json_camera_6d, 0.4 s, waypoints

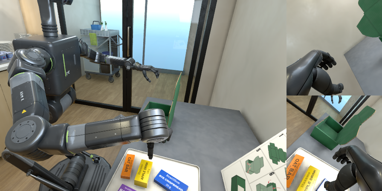R 39 188 586, -2 85 52, 32 -48 81, 66, tips 15 6 124, 21 87 125, 4 87 125, -12 88 122, -28 90 109. L 77 -129 1220, 54 82 17, -77 40 50, 54, tips 15 -12 124, 21 -81 125, 4 -82 125, -12 -82 122, -28 -84 109. Base. Camera 557, 5 -90 -43
{"right": {"position": [0.039, 0.188, 0.586], "rotation": [-0.946, -0.186, 0.266, 0.323, -0.485, 0.813], "gripper": 0.066, "thumb": [0.015, 0.006, 0.124], "index": [0.021, 0.087, 0.125], "middle": [0.004, 0.087, 0.125], "ring": [-0.012, 0.088, 0.122], "little": [-0.028, 0.090, 0.109]}, "left": {"position": [0.077, -0.129, 1.220], "rotation": [-0.339, 0.402, -0.851, -0.769, 0.404, 0.496], "gripper": 0.054, "thumb": [0.015, -0.012, 0.124], "index": [0.021, -0.081, 0.125], "middle": [0.004, -0.082, 0.125], "ring": [-0.012, -0.082, 0.122], "little": [-0.028, -0.084, 0.109]}, "base": [0.000, 0.000, 0.000]}

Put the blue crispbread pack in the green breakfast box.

{"right": {"position": [0.040, 0.185, 0.589], "rotation": [-0.946, -0.185, 0.266, 0.323, -0.482, 0.815], "gripper": 0.066, "thumb": [0.015, 0.007, 0.124], "index": [0.021, 0.087, 0.125], "middle": [0.004, 0.088, 0.126], "ring": [-0.012, 0.087, 0.122], "little": [-0.028, 0.090, 0.109]}, "left": {"position": [0.077, -0.128, 1.225], "rotation": [-0.346, 0.400, -0.849, -0.768, 0.398, 0.501], "gripper": 0.055, "thumb": [0.015, -0.013, 0.124], "index": [0.021, -0.081, 0.125], "middle": [0.004, -0.081, 0.125], "ring": [-0.012, -0.082, 0.122], "little": [-0.028, -0.084, 0.109]}, "base": [0.000, -0.011, 0.014]}
